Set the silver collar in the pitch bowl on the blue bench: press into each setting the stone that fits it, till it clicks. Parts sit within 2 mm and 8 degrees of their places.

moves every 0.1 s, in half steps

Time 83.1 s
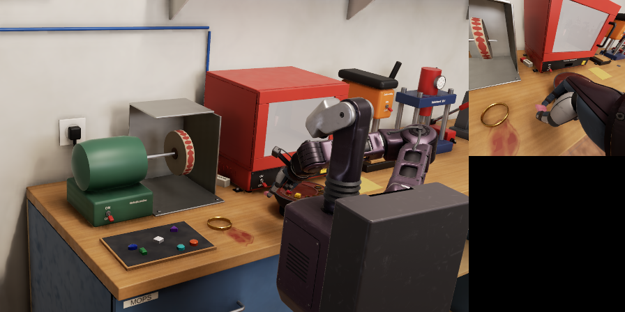C520 R539656621451586511523500597005t513526605i513550606m506537555r492536548l482534544e621608595

R569500536501538498500t501509498e531496484
R570500537500540497500t501508498e527490483
R570498537501540498500e526498485
R572500539500540500500e526500485
R575502541500540500500t500507498i501493498e521488481
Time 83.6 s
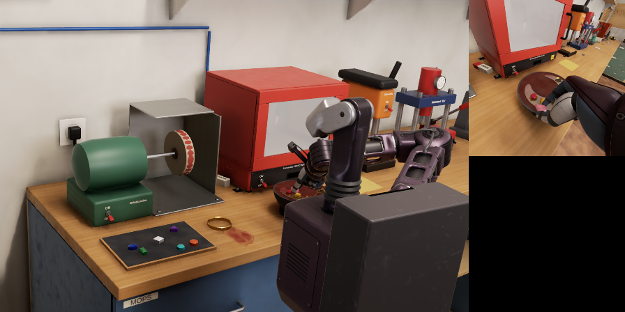C520 R558656632458586527555501584005t514526605i513550606m506537555r492536548l482534544e628608591

R576504542500538500500t500506498i501494498e521482478
R568506538501530498500t500507498i501493498e521494484
R557510532501522498500t500508498i501492498e519508490
R537516521501514498500i501493498e517516496
R520518511t500506499i501495499m500500501r500500501l501500501
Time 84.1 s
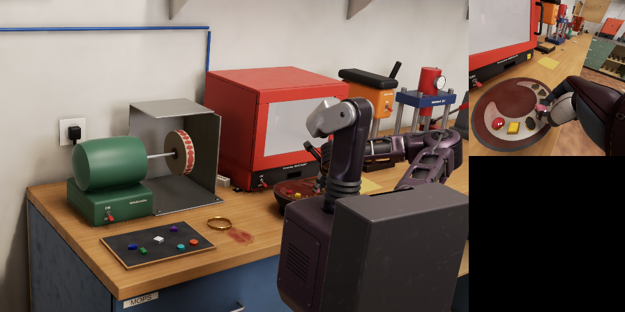C520 R573659640465586536571500570005t513526605i513550606m506537555r492536548l482534544e634607587

R505514504i501494498r500499501
R500508500m500500502r500499502
Rl500500501
hold
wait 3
R497504497500498500500
